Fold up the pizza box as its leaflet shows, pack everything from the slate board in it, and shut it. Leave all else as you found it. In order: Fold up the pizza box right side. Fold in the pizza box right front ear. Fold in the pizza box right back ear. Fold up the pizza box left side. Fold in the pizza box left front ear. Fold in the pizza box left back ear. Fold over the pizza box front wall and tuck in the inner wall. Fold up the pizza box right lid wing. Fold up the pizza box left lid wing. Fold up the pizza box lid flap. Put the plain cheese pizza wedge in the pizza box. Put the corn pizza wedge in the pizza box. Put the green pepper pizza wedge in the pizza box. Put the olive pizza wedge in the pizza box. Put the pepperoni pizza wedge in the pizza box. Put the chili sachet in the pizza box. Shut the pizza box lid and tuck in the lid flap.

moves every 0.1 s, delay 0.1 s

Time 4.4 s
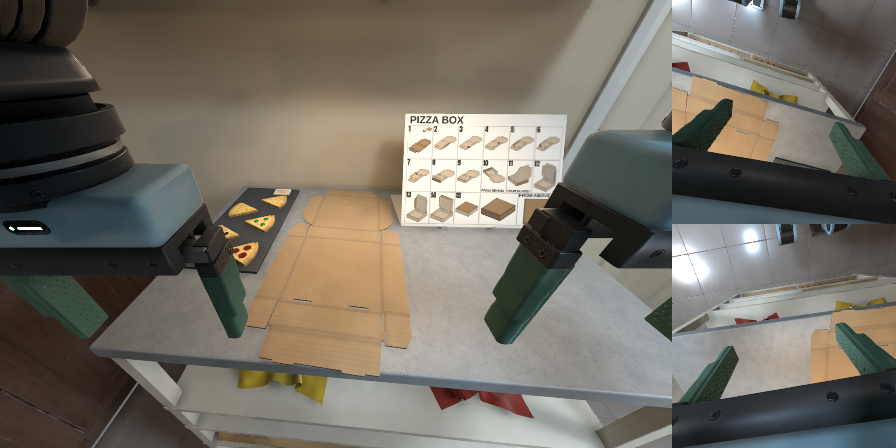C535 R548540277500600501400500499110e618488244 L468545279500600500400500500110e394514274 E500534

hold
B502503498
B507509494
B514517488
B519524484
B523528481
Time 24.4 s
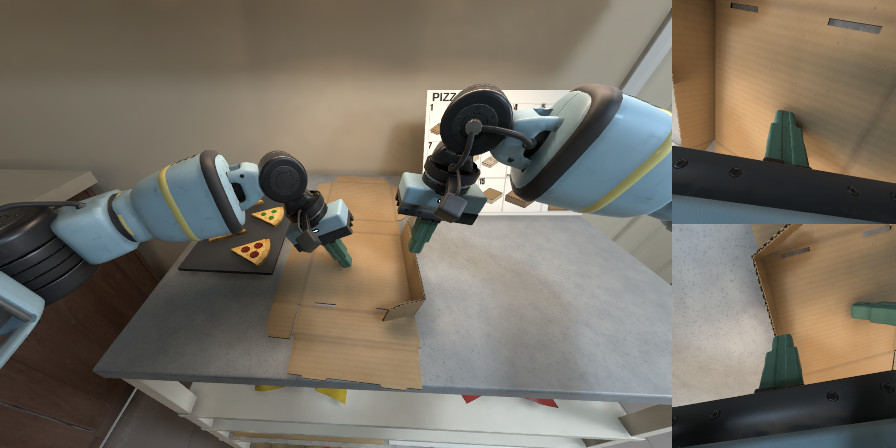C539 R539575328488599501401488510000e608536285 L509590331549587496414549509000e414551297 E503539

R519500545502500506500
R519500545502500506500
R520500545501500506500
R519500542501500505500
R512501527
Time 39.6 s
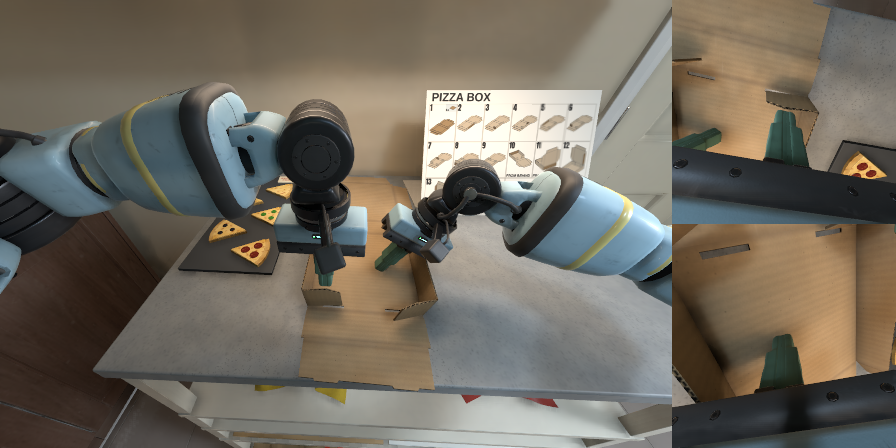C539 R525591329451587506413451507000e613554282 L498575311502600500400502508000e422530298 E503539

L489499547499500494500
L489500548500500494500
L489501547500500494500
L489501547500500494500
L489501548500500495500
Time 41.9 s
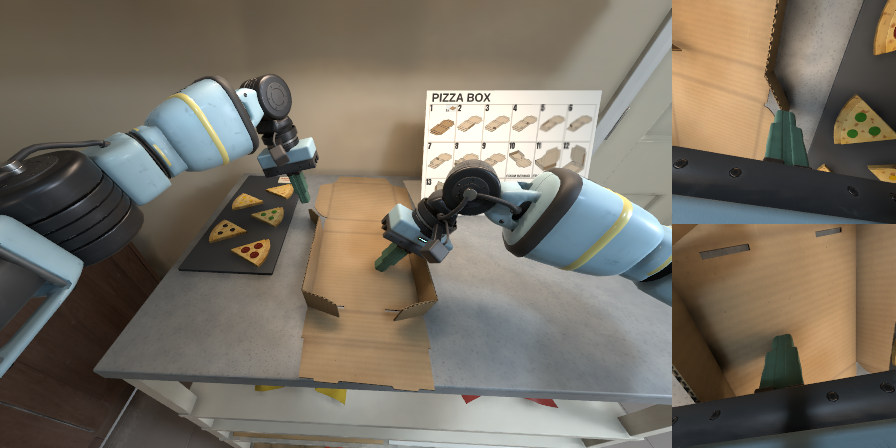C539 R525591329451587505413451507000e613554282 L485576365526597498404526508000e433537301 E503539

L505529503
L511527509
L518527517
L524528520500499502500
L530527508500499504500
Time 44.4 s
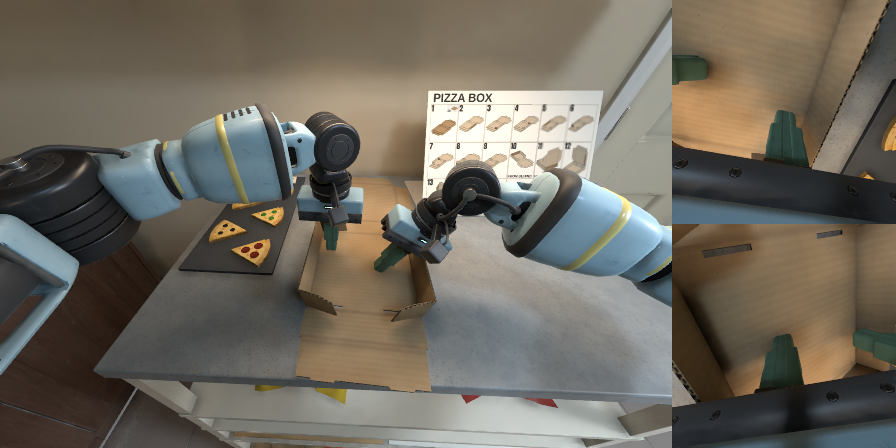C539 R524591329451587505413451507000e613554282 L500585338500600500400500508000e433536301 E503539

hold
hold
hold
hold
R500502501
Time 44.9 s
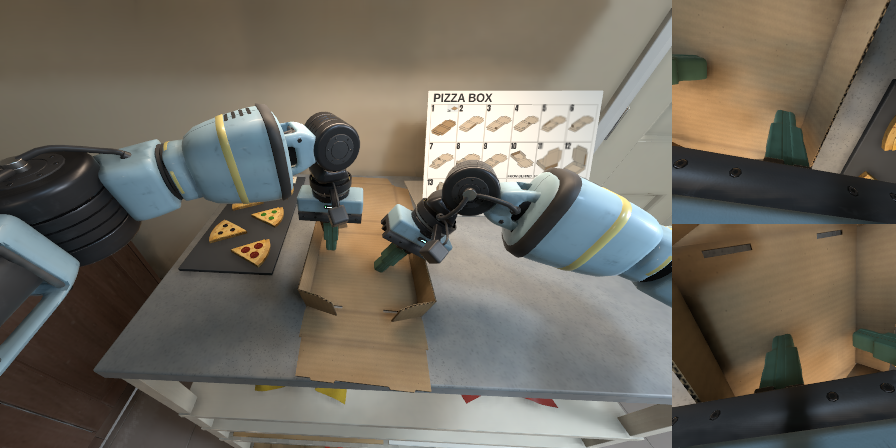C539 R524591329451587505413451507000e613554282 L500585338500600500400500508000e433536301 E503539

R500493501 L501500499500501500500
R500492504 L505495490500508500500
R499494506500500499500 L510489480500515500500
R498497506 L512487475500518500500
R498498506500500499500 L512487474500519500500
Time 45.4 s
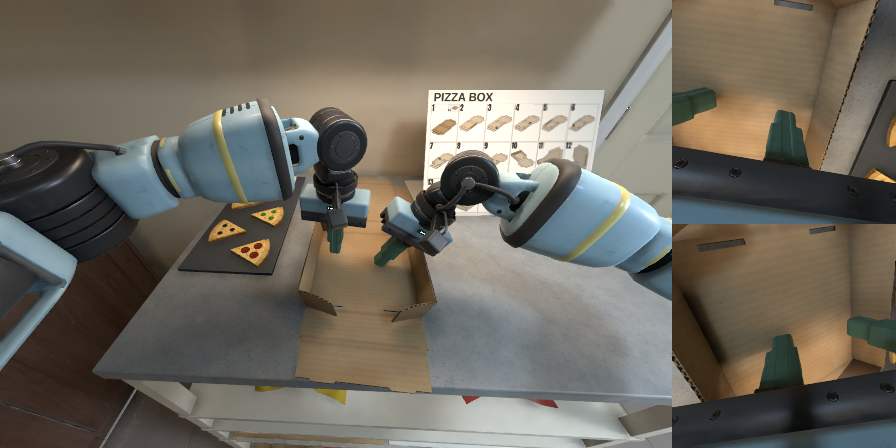C540 R524588330453588504412452507000e612553282 L503582332500600500403500523000e433535300 E503539

R498499507 L511488474500519500500
R499499507500500499500 L510488474499519500500
R499499507 L508491474499519500500
R498499507500500499500 L505495474500519500500e499495499
R498499508 L503498474500519500500
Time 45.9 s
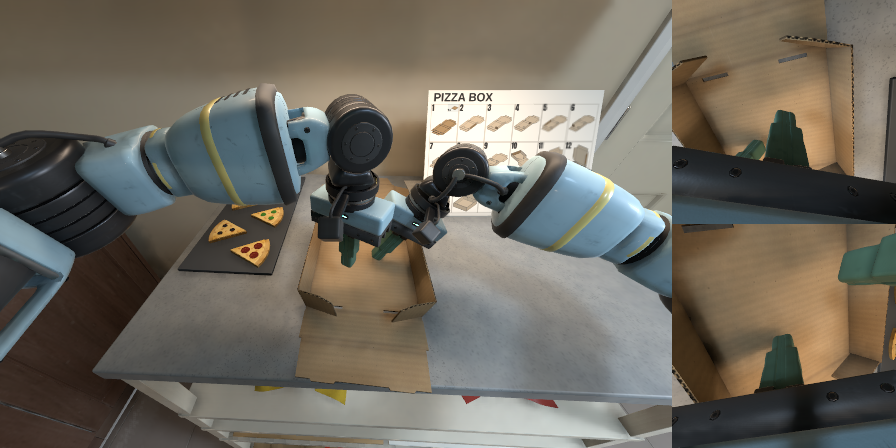C540 R523588334454589504412454507000e609552284 L508576318500600500417500555000e434532300 E503539

R498498507500500499500 L501499474499519500500
R499498507 L500500473499519500500
R499499507500500499500 L499501473500519500500
R499499507 L500501473500519500500
R498499507500500499500 L500500473500519500500
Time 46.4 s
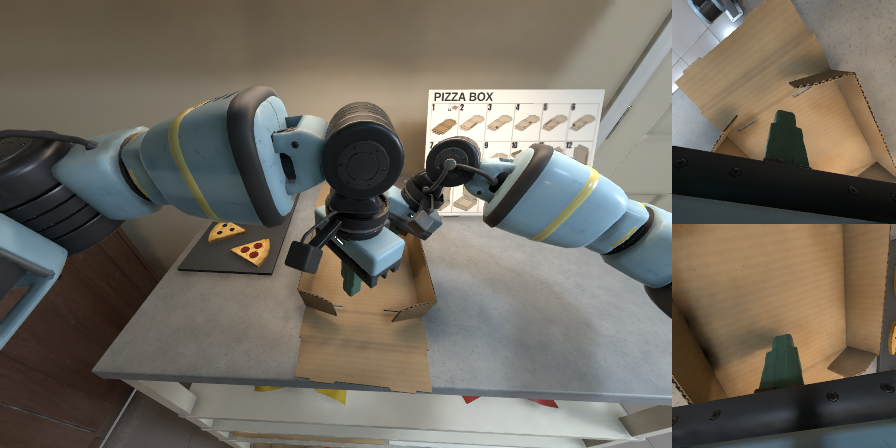C540 R523586338455589504411455507000e605551286 L509576304500600501442500581000e432531299 E503539

R498499507 L500500473499519500500
R499499507501500499500 L499501473499518500500e500499500
R499499507e499497500 L500501473500518500500e503497500
R498499507500500499500 L500500473500519500500
R499500507 L500500473499519501500
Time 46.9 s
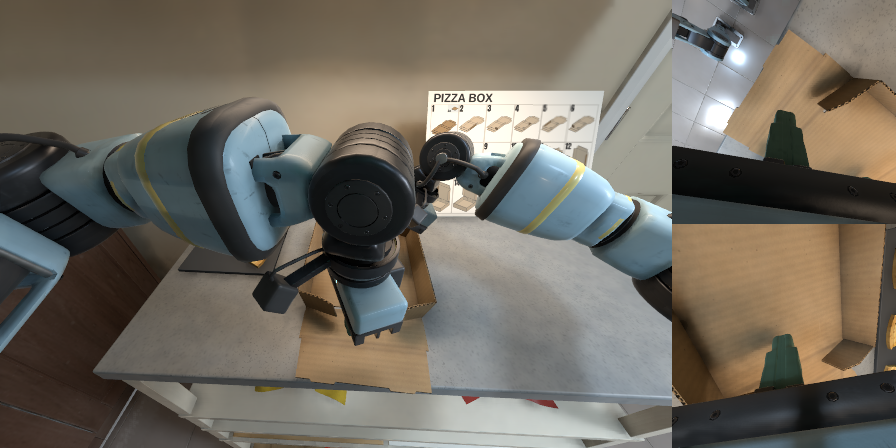C540 R522586341456590504410456507000e603549288 L509576289500600501473500596000e433531300 E503539

R499497508500500499500 L499499474500519500500
R499499507 L499501473500519500500
R498499506500500499500 L500501475500517500500
R499499504 L500501485499511500500
L500500495
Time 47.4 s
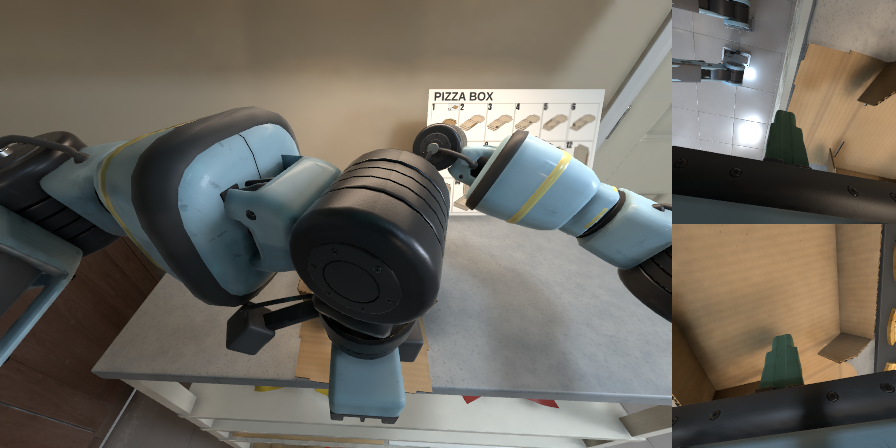C540 R521585345458591504410458507000e599548290 L509576275500600501507499600000e436532300 E503539

hold
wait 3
L500500500
L500499499
hold
L500500500
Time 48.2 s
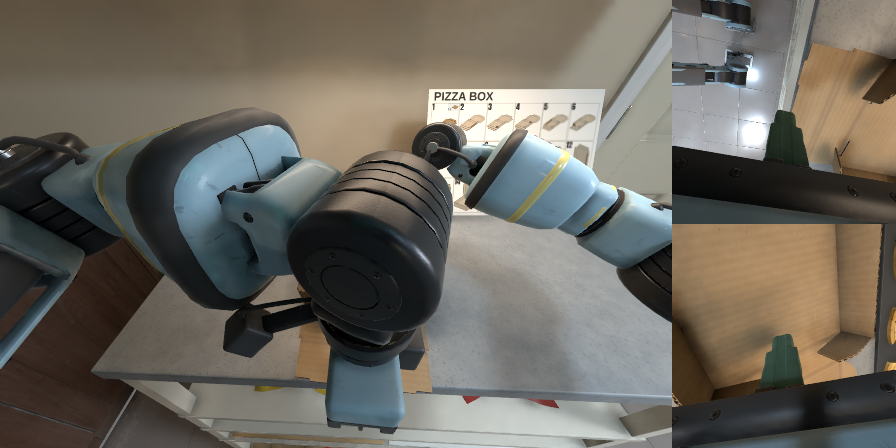C540 R521585345458591504410458507000e598548290 L509575275500600500508500600000e436532300 E503539

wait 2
R500510500 L500520500
R500519500 L500539500
R500521500 L500540500e500520502
R500516501 L500528501
R500512500 L499515500
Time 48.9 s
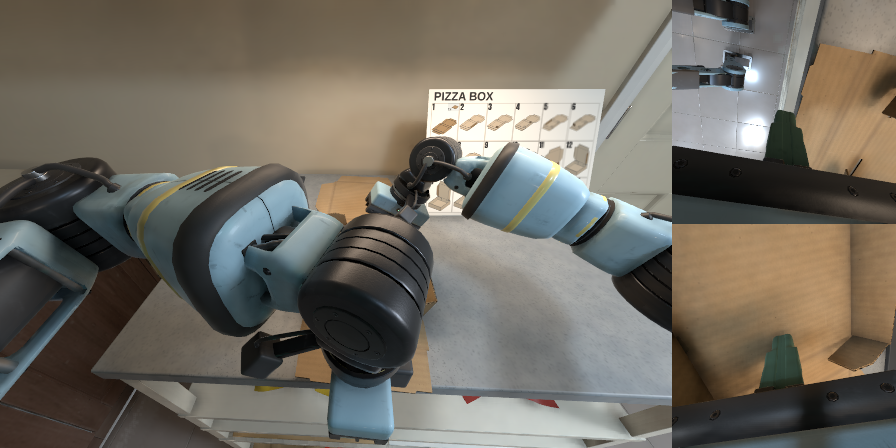C540 R521590345458591504410458507000e599551289 L509588275500600500508500600000e436539301 E503539

hold
hold
hold
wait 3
L501500502
hold
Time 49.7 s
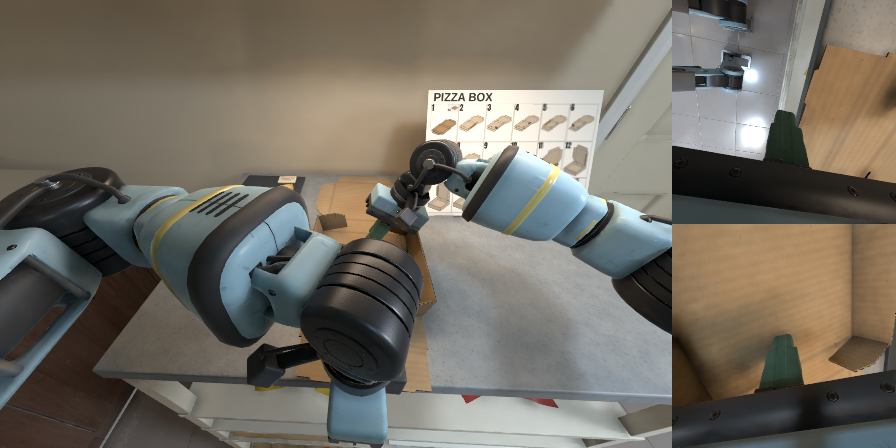C539 R521591346457590504410457507000e599551290 L509592275500600500508500600000e436541301 E503539

hold
hold
L500503501
L500505501
hold
hold
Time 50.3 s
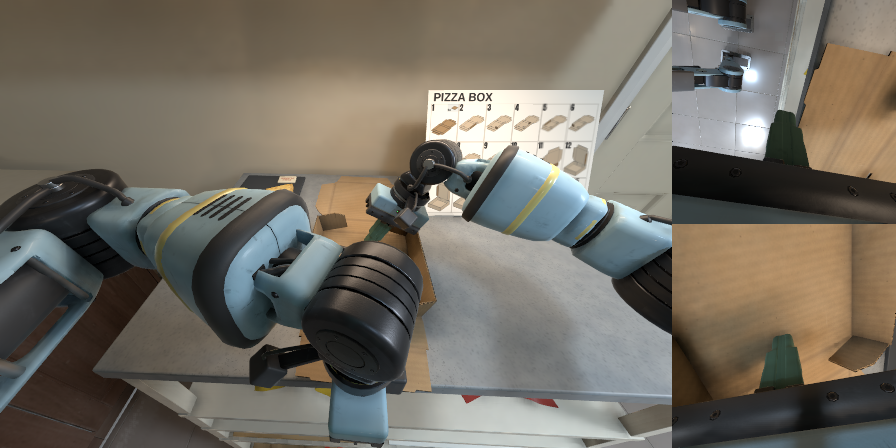C539 R521591346457590504410457507000e599551290 L509593275500600500508500600000e436541301 E503539

hold
L499503501
L499505501
L500504501
hold
hold
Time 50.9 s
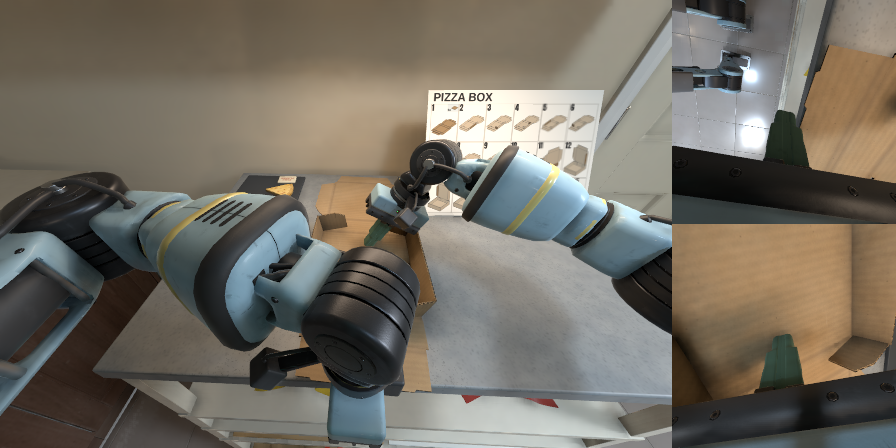C539 R521591346457590504410457507000e599551290 L509594275500600500508500600000e436542301 E503539

hold
L500500505
L501500508
L501501510
L501501509
L501501510501500500500
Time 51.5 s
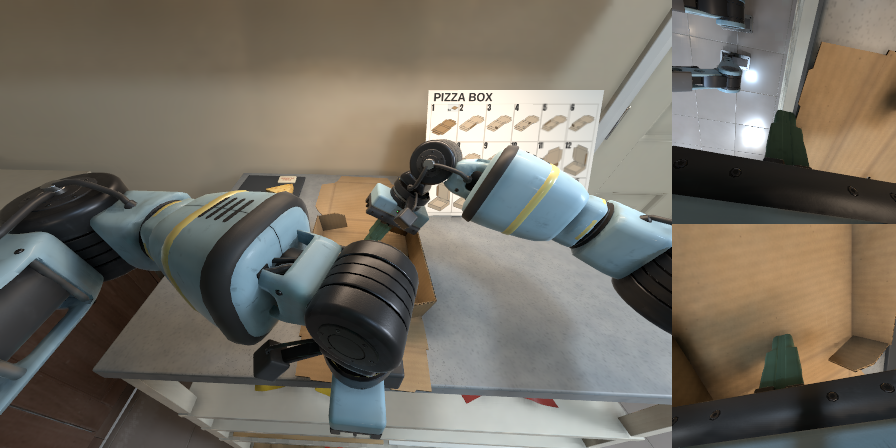C539 R521591346457590505410457507000e599551290 L509594277500600499508501600000e436543301 E503539

hold
hold
L501498508
L500494506
L501488506
L501482507
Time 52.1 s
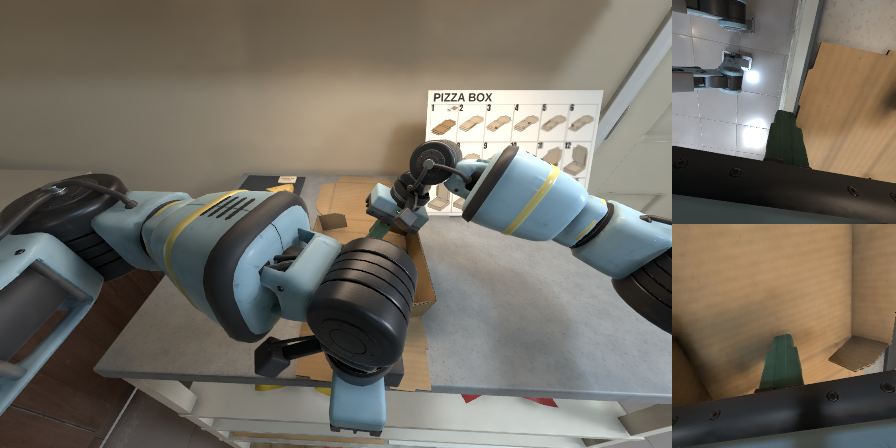C539 R521591346457590505410457507000e599551290 L509594277500600498508502600000e435543301 E503539

L501478509
L501475512
L501478514
L502480516
L502480520
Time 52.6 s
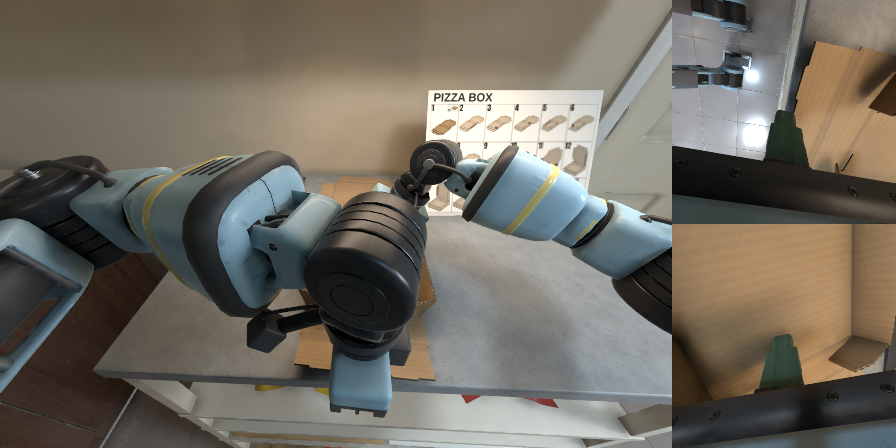C539 R521591346457590505410457507000e599551290 L509583279500600499509501600000e435537301 E503539

L502482523
L503484526
L503487527e498489498
L502491527e498493499
R500511499 L502494526
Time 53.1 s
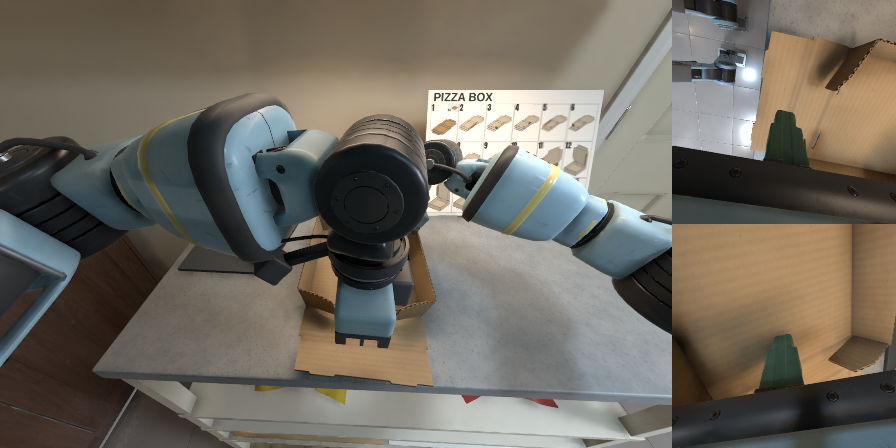C539 R521591346457590505410457507000e599551290 L510574290500600499508501600000e434532300 E503539

L503498526
L502501523501500500536
L501498515505500500500
L501495507510500499540
L501500503515500498540
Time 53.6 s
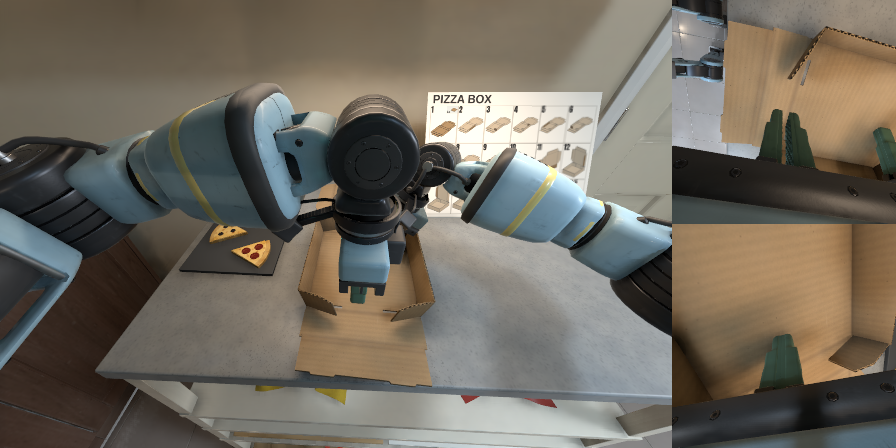C540 R521592346457590505410457507000e599552290 L511573302500600502508498600013e435533300 E503539

L501507504517500498536
L500513505516500499500
L500515506514500499500
L500514509510500499494
L501511511506500499482e498501500
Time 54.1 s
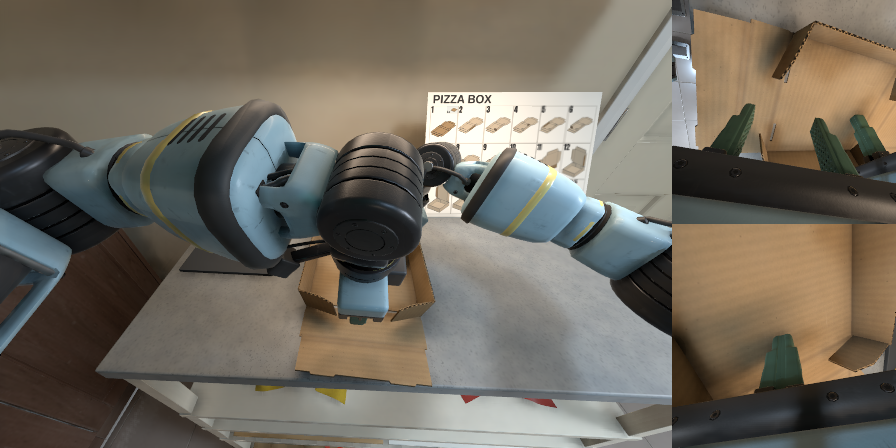C539 R521592346457590505410457507000e599552290 L511577304502595530508470595064e434531300 E503539

L501508513500500500500
L501506513495500501500
L501508510492500500500
L501510505492500500500
L500500503499500500500
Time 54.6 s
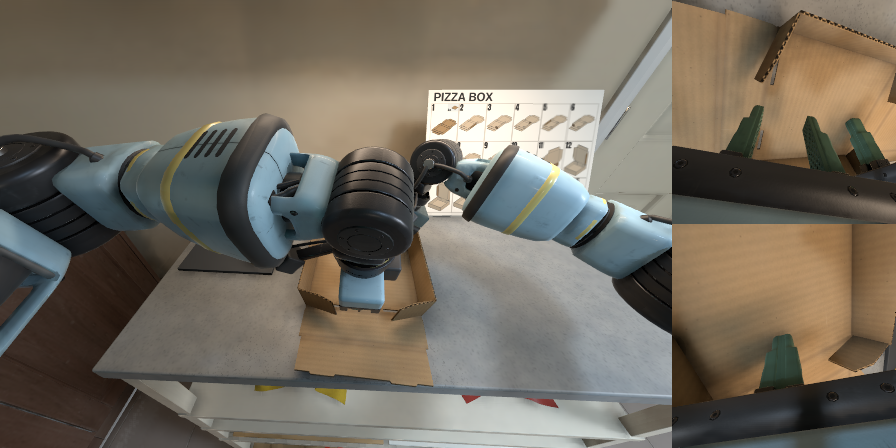C539 R521591346457590505410457507000e599551290 L511580309503596529508471595046e433532300 E503539

L500488502507500500503
L500487501509500499500
L500493501505500499496
L500503502496500500500
L500512501488500501500
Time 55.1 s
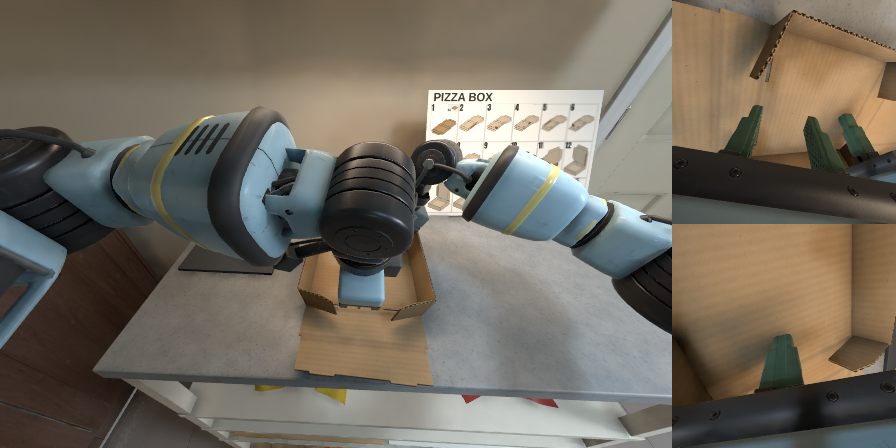C539 R521591346457590505410457507000e599551290 L511577310503594535508465593045e433530300 E503539

L500515500483500502500
L500514499482500502492
L501514498483500502500
L500515498486500501495
L500515498492500501500e502509501
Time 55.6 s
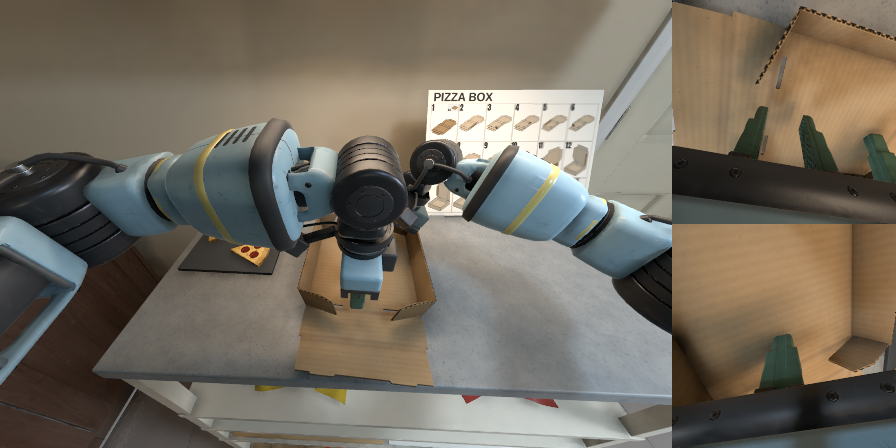C539 R521591346457590505410457507000e599551290 L512584309501600507508493599037e435538301 E503539

L499513497e499503500
L500509497
L500504499500500500486
L500501497
L499499496500500500482
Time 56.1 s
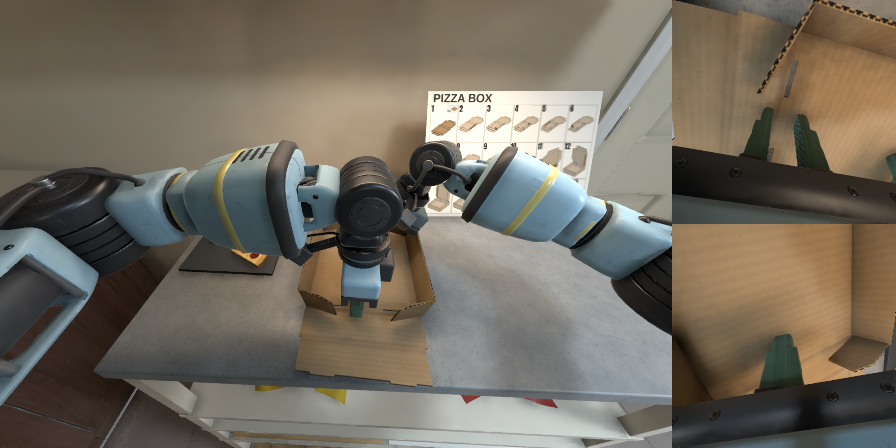C539 R521591346457590505410457507000e599552290 L511590308500600500508500600018e435541301 E503539

L499498496
L500499497
L500500498
hold
hold
